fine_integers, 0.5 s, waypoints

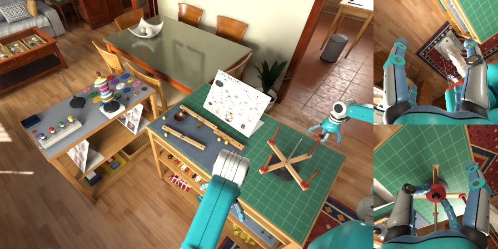R 239 -737 245, 0 2 -100, -23 97 2, 32, tips 0 -22 123, 75 0 121, 0 23 123, -76 0 122. L 418 -14 493, 0 0 -100, -1 -100 0, 126, tips 0 73 123, 73 0 123, 0 -73 123, -73 0 123. Base. Camera 335 226 1133, 44 -49 -76, -76 -65 -2
23857,-73657,24489,3707,-31190,-256,3151,0,-2156,12264,7504,0,12149,0,2335,12346,-7570,0,12190,41828,-1375,49322,31396,-91,37,12610,0,7268,12314,7278,0,12309,0,-7278,12309,-7274,0,12311,0,0,0

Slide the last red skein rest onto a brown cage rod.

23881,-73569,21892,3786,-31985,-24,1724,0,-1347,11989,7570,0,12147,0,1131,11810,-7547,0,12201,41774,-1364,49340,31409,-89,-87,12610,0,7273,12311,7279,0,12309,0,-7278,12309,-7280,0,12308,-60,-4,9
